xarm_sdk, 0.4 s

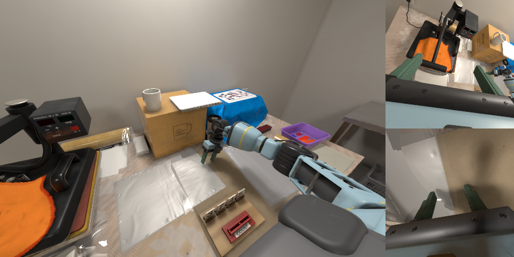R 586 -353 30, -2 31 -95, 5 -95 -31, 60. L 368 399 580, 75 -17 -64, -2 -97 24, 110. Base. Head -29 34. Camera 190 -42 574, 73 -40 -56, -48 -88 0
right.set_servo_cartesian([586.0, -353.1, 29.8, -162.1, 0.4, 3.2])
right.set_gripper_position(461)
left.set_servo_cartesian([367.6, 398.5, 579.8, 159.8, -46.9, 13.6])
left.set_gripper_position(850)
base.move(0.0, 0.0, 0.0)
head.move(-28.6, 33.9)

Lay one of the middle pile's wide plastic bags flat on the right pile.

right.set_servo_cartesian([586.5, -347.8, 27.1, -162.3, 0.4, 3.1])
left.set_servo_cartesian([367.4, 398.5, 579.9, 159.9, -46.9, 13.6])
